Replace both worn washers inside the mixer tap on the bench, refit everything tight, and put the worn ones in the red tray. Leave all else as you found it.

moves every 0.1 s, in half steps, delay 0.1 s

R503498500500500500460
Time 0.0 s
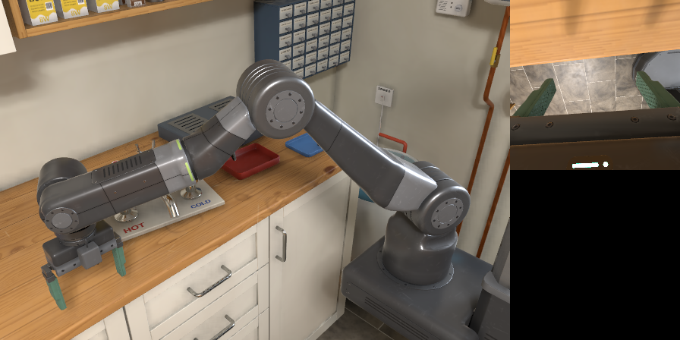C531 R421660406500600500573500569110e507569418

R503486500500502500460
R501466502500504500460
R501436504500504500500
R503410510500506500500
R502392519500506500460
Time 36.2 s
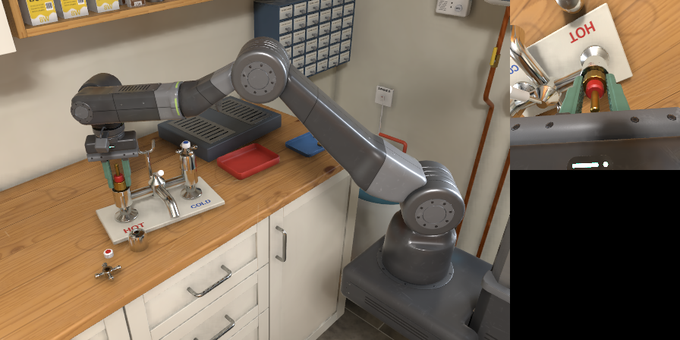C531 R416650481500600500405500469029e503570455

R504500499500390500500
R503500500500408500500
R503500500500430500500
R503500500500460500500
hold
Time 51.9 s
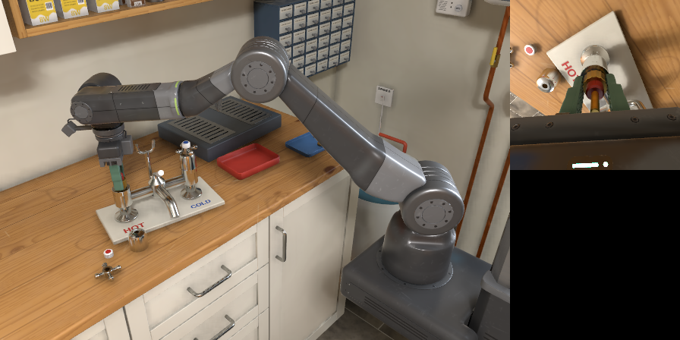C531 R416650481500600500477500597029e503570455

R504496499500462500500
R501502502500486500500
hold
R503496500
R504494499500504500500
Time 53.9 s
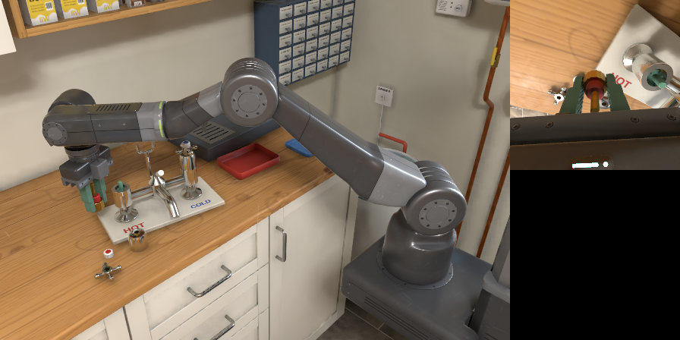C531 R407653461500600501541499591029e497577445

R479544450498536501500
R479546450500536500500
R482546451500536500500
R486546458500536500500
R487540467500536503500
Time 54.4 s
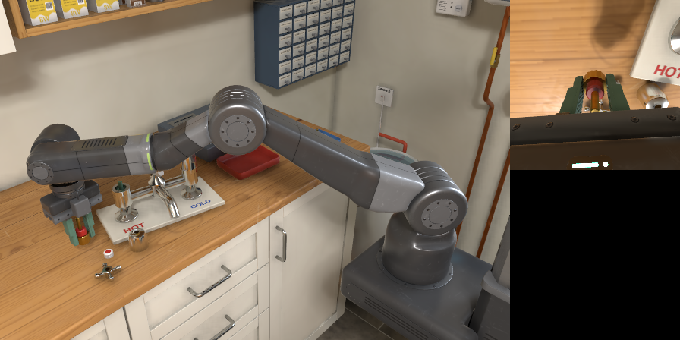C531 R401666447501600500569499572029e491587438

R494532479500534503500
R500524490500528500500
R502520496500516500500
R502516499
R503508500
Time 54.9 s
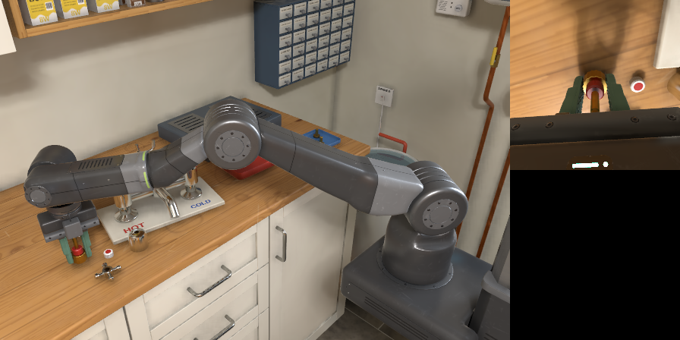C531 R399674443500600500584500554029e489593435

hold
hold
R503498500500500500518
hold
hold
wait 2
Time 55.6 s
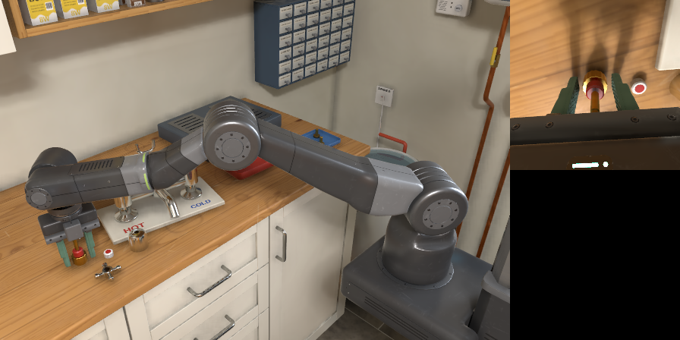C531 R399675443500600500584500554047e489594435

hold
R503486500
R503466500
R503442500
R504426499
R506420505
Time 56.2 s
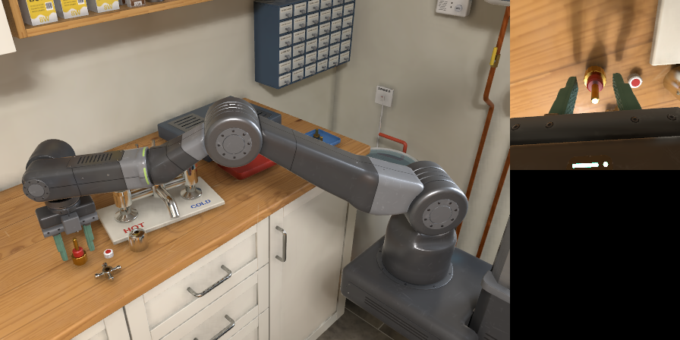C531 R399669443500600500584500554047e490591436

R511420517
R522428541500500500481
R532438568
R544450590
R547458597
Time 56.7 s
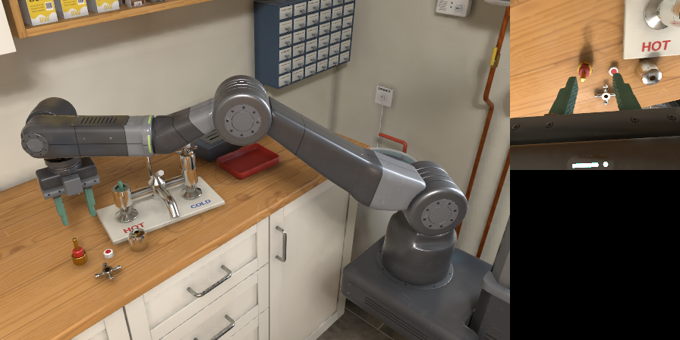C531 R403650452500600500584500554047e495581440

R547466597
R546472596
R541482582
R529492558
R517500532
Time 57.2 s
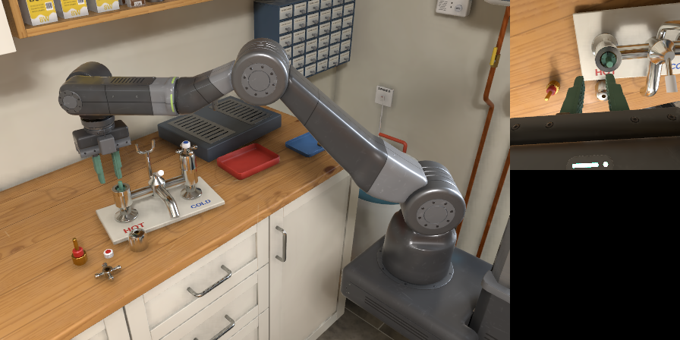C531 R414642477500600500584500554028e503569452

R508500514
hold
hold
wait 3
R503500500
hold
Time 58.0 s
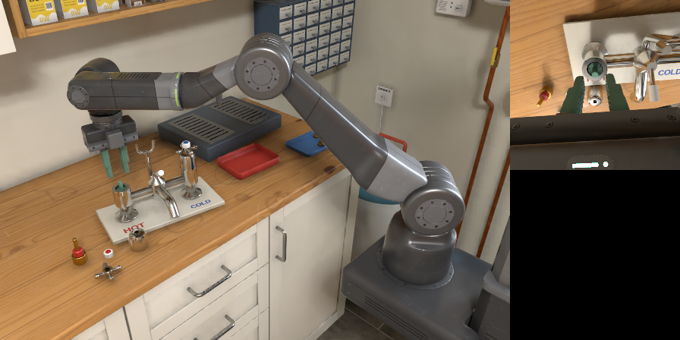C531 R416642481500600500584500554028e504568454

hold
hold
R504518499
R504536499
R504540499
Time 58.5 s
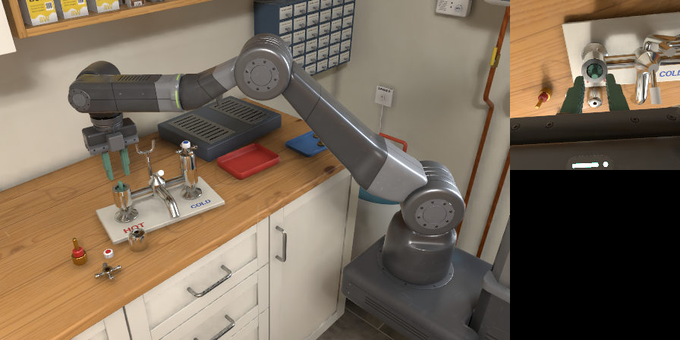C531 R416645481500600500584500554028e504568454

R504530499
R503516500
hold
hold
R504498499500500500472
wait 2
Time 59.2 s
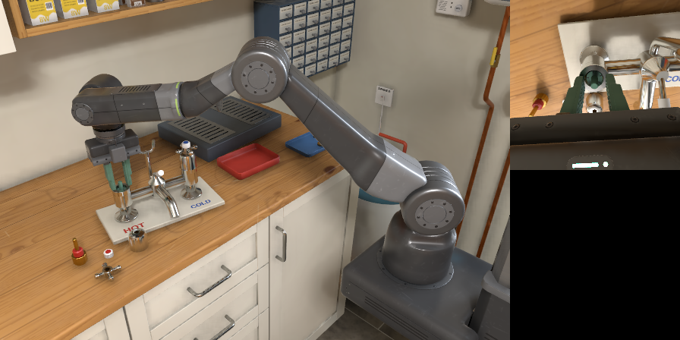C531 R417651481500600500584500554028e503570455

R502496499
hold
hold
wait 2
R503484500
R503468500
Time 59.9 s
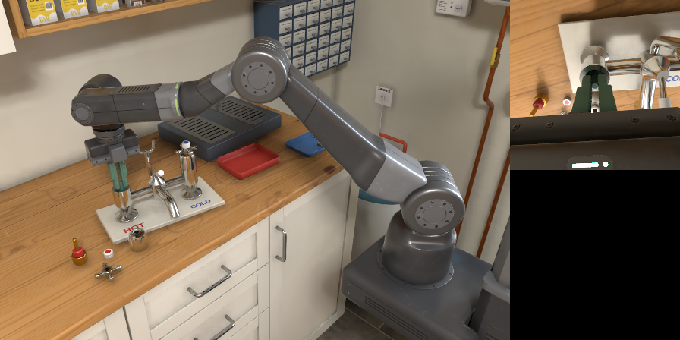C531 R416651481500600500584500554009e503570454

R504452502
R508444504
R519430515
R535418526
R554422544
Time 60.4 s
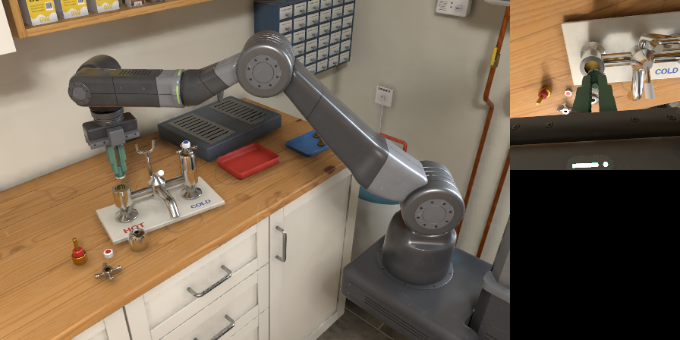C531 R418638482500600500584500554009e506566455

R569438558
R580458568
R584472569
R585484571
R588490571
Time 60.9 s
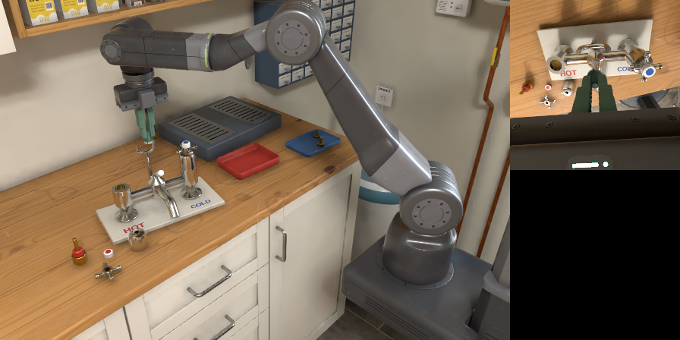C531 R436624497500600500584500554009e520553461

R588498571
R586504573
R586510573
R586516573
R584524569
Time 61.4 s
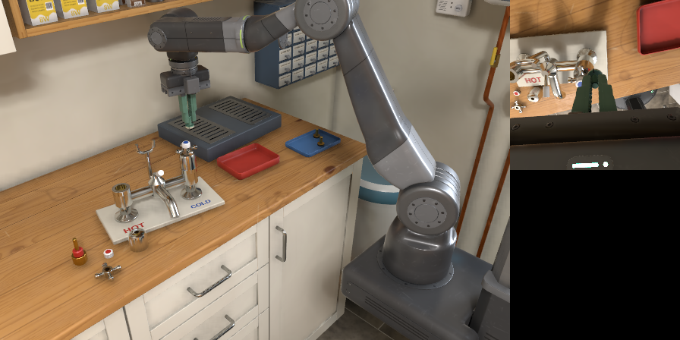C531 R458624517500600500584500554009e534545467

R582534568
R577544564
R571558559
R561574549
R552586541
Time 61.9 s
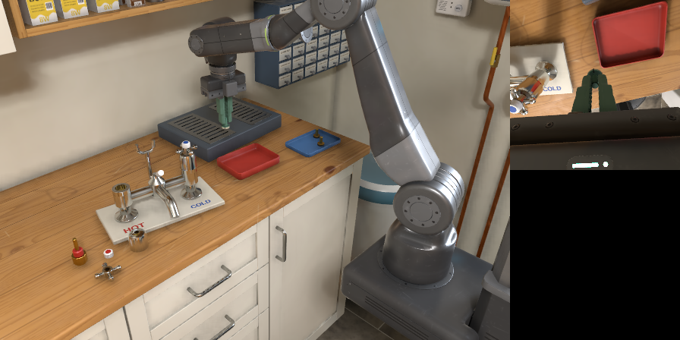C531 R479635534500600500584500554009e542543475

R538592529
R525590519
R512572509
R506548501
R503524498
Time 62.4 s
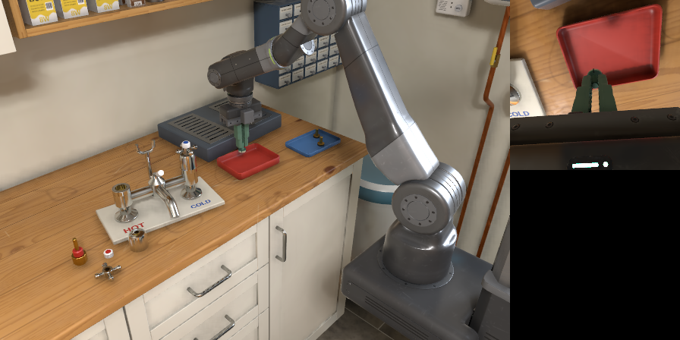C531 R488658542500600500584500554009e538548483

hold
hold
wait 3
R499498498
hold
hold
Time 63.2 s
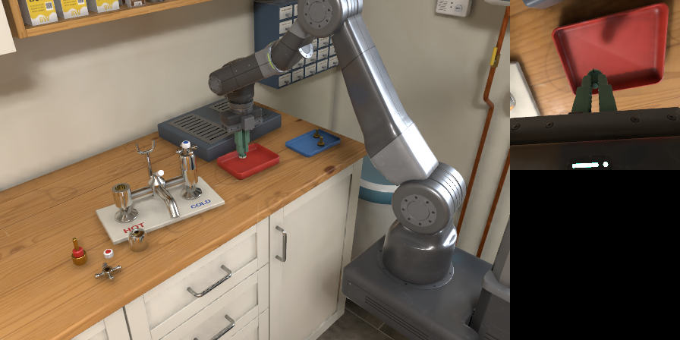C531 R488662542500600500584500554009e537549484

hold
R503514500
R503530500
R502538499
R503536498
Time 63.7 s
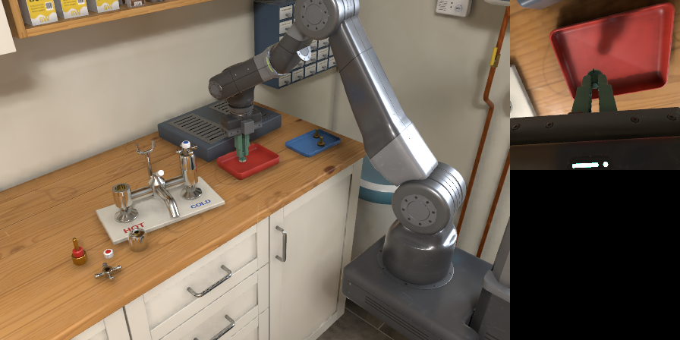C531 R488666542500600500584500554009e535550485

R503528498
R502520499
R502510499
hold
hold
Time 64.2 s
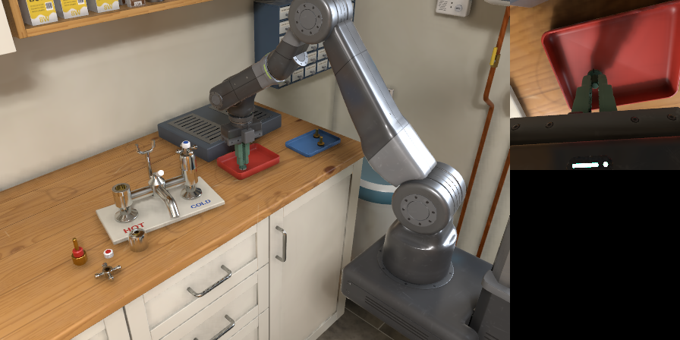C531 R488672542500600500584500554009e533553487

R502500499500500500520
hold
hold
hold
hold
hold
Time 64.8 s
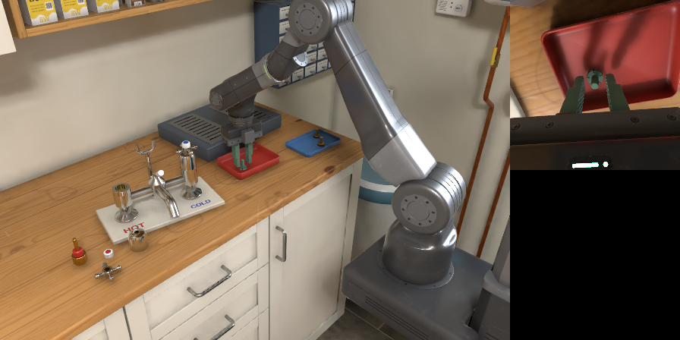C531 R488672542500600500584500554029e533553487

R502488499
R502472499
R510460503
R524458512
R544460524
R568466536
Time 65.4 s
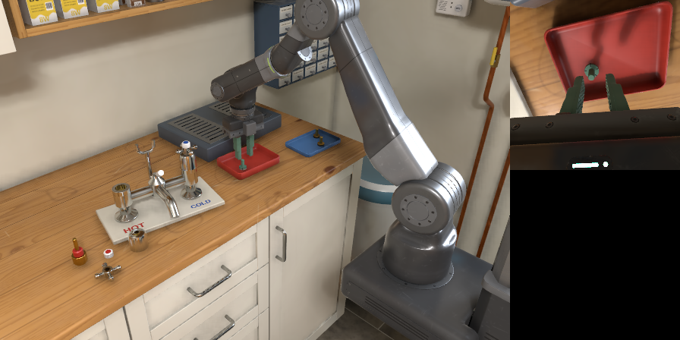C531 R490665543500600500584500554029e536550485

R585474545
R592480551
R592484551
R591486549
R591490549
